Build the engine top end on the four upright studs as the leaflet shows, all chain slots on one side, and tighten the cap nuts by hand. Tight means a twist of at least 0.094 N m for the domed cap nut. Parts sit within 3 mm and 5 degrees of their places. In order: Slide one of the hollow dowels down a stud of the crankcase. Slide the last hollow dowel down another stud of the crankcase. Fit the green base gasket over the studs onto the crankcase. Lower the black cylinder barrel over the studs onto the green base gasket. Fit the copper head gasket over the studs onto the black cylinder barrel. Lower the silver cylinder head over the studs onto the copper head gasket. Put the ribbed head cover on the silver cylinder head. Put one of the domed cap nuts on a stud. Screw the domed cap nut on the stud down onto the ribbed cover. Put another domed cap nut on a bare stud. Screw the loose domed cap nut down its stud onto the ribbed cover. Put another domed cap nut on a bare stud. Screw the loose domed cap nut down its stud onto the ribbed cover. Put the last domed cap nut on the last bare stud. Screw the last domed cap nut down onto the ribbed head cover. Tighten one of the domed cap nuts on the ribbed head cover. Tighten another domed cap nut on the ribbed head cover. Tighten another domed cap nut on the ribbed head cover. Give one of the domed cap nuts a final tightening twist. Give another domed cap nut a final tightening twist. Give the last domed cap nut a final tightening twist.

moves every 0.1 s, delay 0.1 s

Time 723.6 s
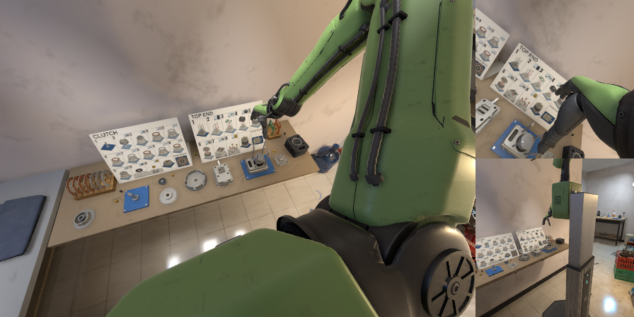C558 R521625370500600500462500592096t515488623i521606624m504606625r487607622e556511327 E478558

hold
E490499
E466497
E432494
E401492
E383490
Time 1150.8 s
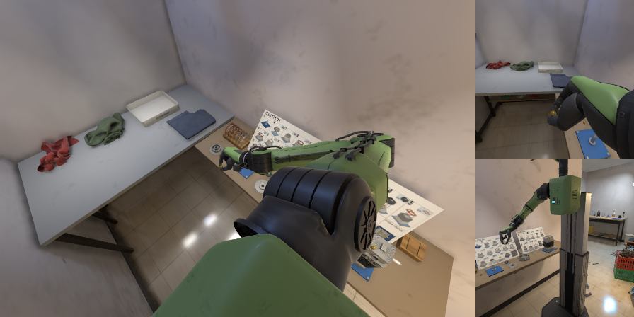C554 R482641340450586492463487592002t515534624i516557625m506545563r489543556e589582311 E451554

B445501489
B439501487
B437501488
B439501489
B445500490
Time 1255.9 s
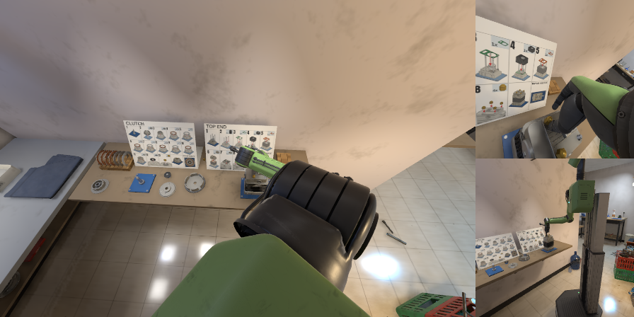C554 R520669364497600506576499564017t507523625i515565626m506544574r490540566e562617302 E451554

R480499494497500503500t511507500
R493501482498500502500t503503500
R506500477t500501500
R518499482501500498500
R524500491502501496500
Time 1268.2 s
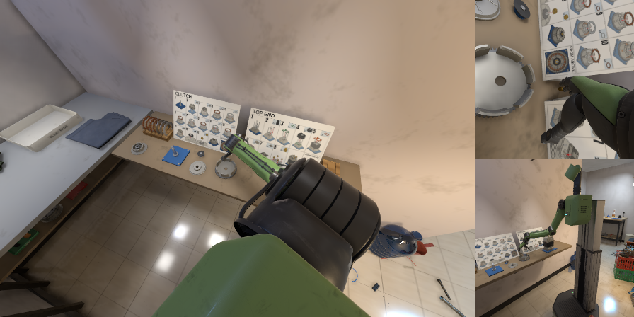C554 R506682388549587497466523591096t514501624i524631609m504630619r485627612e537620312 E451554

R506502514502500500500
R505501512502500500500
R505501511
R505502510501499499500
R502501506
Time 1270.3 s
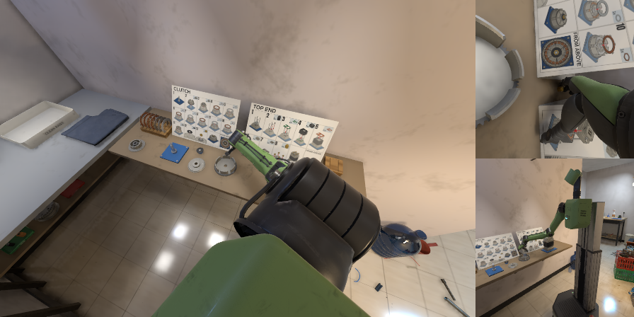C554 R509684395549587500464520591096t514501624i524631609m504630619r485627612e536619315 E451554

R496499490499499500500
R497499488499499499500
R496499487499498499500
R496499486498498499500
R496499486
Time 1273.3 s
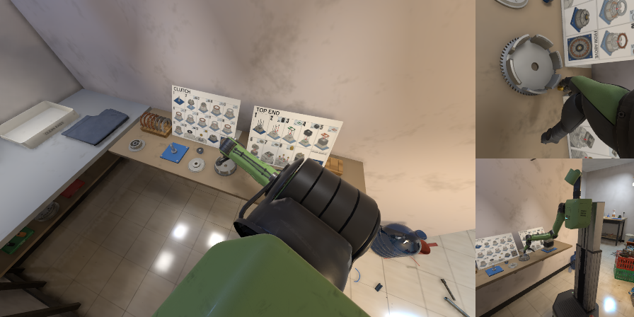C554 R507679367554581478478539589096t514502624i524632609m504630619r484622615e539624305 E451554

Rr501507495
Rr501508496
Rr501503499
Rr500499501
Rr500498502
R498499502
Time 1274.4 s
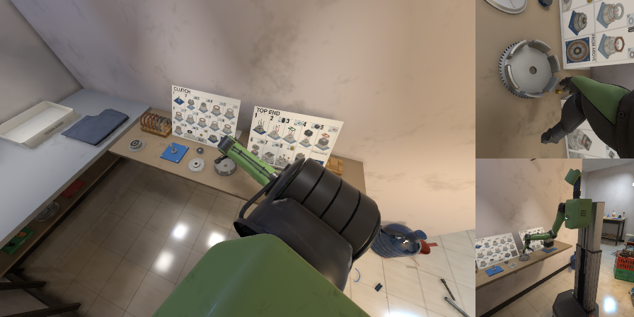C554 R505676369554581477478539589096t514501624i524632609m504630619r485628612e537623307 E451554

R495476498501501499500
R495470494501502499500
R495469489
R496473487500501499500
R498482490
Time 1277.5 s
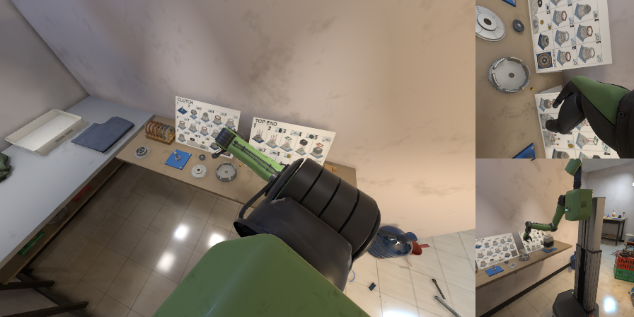C554 R505660367553583484480531593018t515524625i515569626m506544574r490540566e543621309 E451554

hold
hold
hold
hold
hold
B502500505
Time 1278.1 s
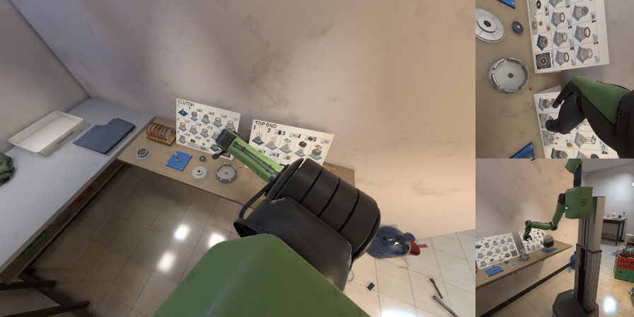C554 R505661367553583484480531593018t515524625i515569626m506544574r490540566e543621308 E451554

B509500517
B518501534
R496500501 B526501550
B531502562
B535502569
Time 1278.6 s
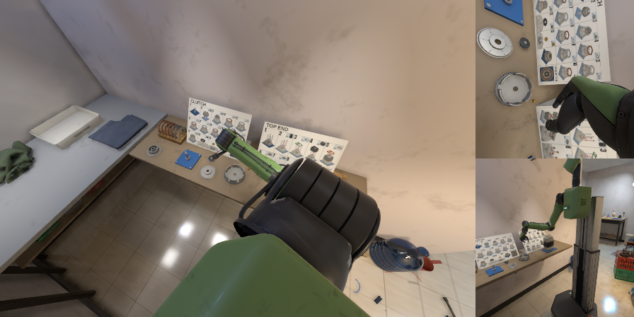C554 R505661367553583484480531593018t515524625i515569626m506544574r490540566e538621310 E451554

R499499500500499500500 B537503571
R500499499 B536502568
B532502561
B526502550
B518501536
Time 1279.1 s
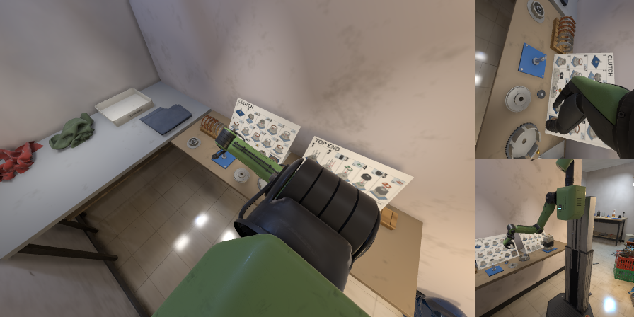C554 R505661367553583484479531593018t515524625i515569626m506544574r490540566e541621309 E451554

R502499498 B509501517
R503499498500501500500
R504499498
hold
hold
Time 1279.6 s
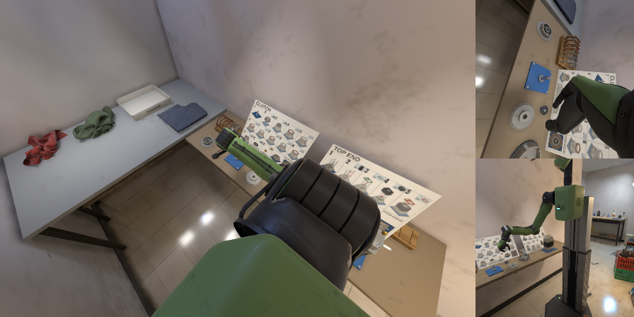C554 R505661367553583484480531593018t515524625i515569626m506544574r490540566e542621309 E451554

hold
hold
hold
R503500501501500500500 B500500500
R512504511506500501500
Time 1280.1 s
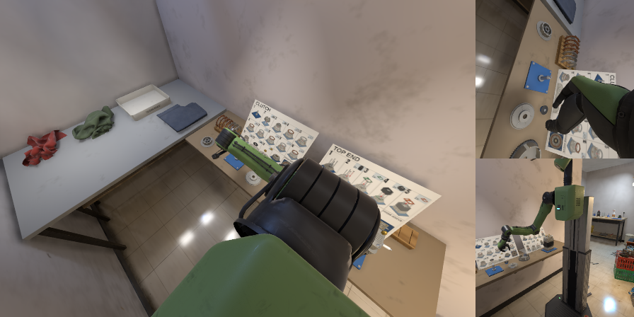C554 R505661367553583484480531593018t515524625i515569626m506544574r490540566e543621308 E451554

R524511523512499502500
R534523528514498504500
R540533527514498506500
R544538523513496508500
R546537518511494510500
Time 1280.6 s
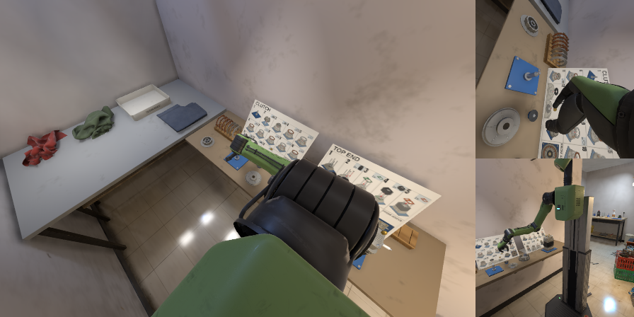C554 R520672380548588502477510597018t515524625i515569626m506544574r490540566e561614307 E451554

R548533511509492512500
R549529506506491513500
R550523499503490513500
R549517493500490514500
R548511487496490515500
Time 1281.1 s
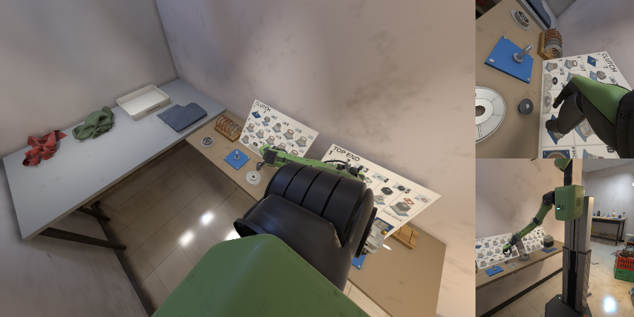C554 R545688384526595518462493592018t515524625i515569626m506544574r490540566e580599304 E451554

R547506482493490515500
R546499475490489514500
R547494469487490514500
R546488464484492513500
R543485461483493512500
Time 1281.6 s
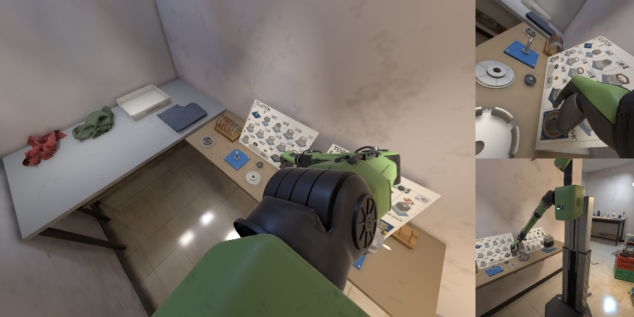C554 R570689371498600503448496585018t515524625i515569626m506544574r490540566e590583306 E451554

R538487461485496508500
R533493464488499504500
R520506474495502499500
R508517485501504495500
R500518493504504494500
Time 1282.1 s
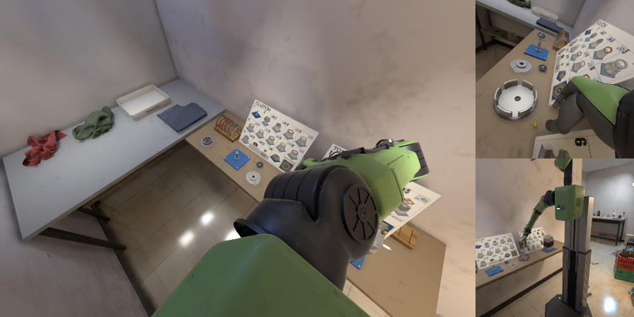C554 R586687353490598485446508584018t515524625i515569626m506544574r490540566e594580302 E451554

R498514497503503494500
R498509499502502496500
R499504500
hold
R500501499
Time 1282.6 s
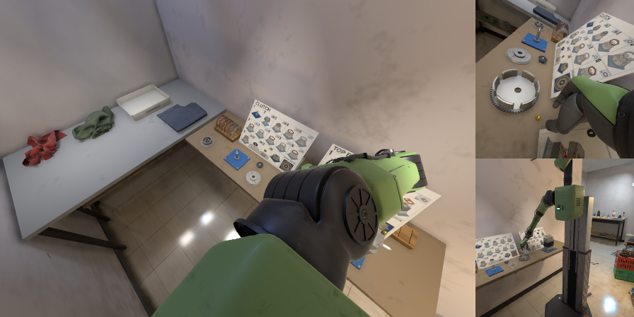C554 R586692352497599489450508586018t515524625i515569626m506544574r490540566e594582300 E451554

hold
hold
hold
hold
R496511497503501500500t500502500i500499500
R492522494506502501500t500508498i501492498m500500499r500500499
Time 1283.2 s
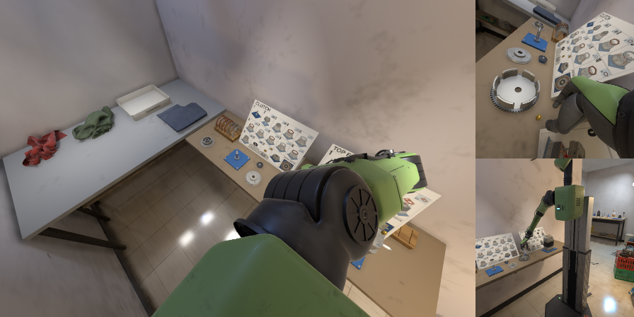C554 R586694352497600491450507586017t515524625i515569626m506544574r490540566e594584298 E451554

R492524494506502501500t500503500i500497500m500499500r501500500
R494518496505501499500t501509498i501491498m500500499r500500499
R495514498503501498500t501515496i502485496m500500497r500500497
R497512499502500497500t500498501i500503501m500501501r500500501
R498510499502500497500t499492502m500500502r500500501
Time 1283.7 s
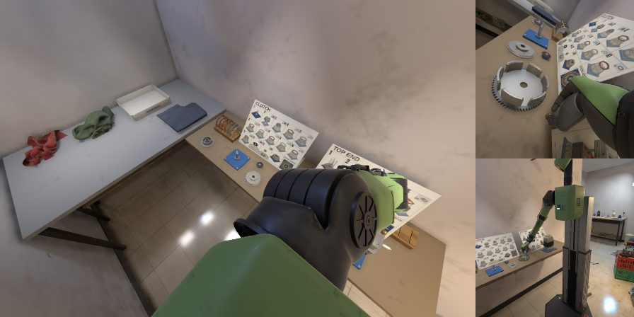C554 R583704350498600499452500588000t516538622i517556623m506543572r490540564e590595292 E451554

R499509498502500497500i498511502m500500502r500500502
R499506499
hold
R500500500500500499500
hold
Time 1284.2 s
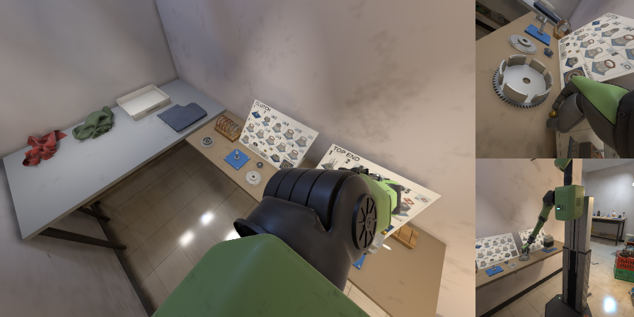C554 R583707350501600501452500588013t515527624i515566625m506544574r490540566e589598291 E451554

hold
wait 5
R500499499
R501499499
hold
hold
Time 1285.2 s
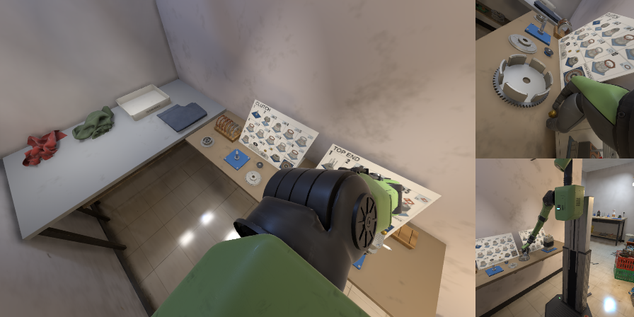C554 R583706349502600501452500588013t515527624i515566625m506544574r490540566e589597291 E451554

hold
R500500500
hold
R500500500
hold
R500500500
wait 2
Rt500506500i500496500
hold
Ri500496500
Rt500505500i500496500
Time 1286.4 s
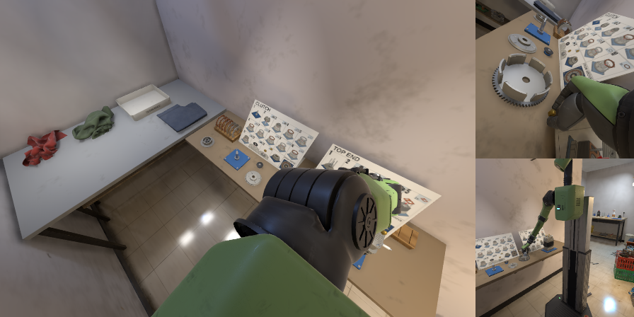C554 R583706350502600501452500588006t515532624i515563625m506543574r490540566e589598291 E451554

Rt500504500i500496500
Rt500505500i500496500
Rt500501500i500499500
Rt501506498i501494498m500500499r500500499
Rt501511496i502489496m500500497r500500497
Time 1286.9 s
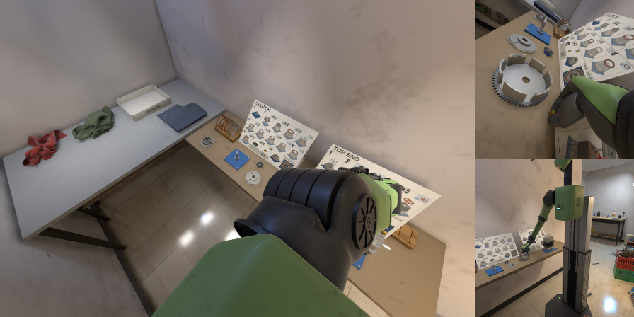C554 R583706350502600501452500588002t515535625i516560625m506543574r490540566e589598291 E451554

Rt501515495i502486495
Rt501514495m500500497r500500497
Rt501514495m500500497r500500497
Rm500500497
Rm500500497r500500497
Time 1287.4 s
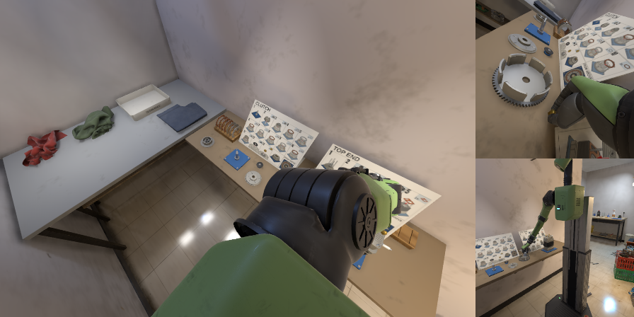C554 R583707350502600501452500588000t515537624i516559625m506544569r490540561e589598291 E451554

hold
R500497500m500500497r500501497
R500491500e500491500
R500482500m500500497r500501498e500482500
R500476499e500476500
R499476499m500501498r500501499e501476500
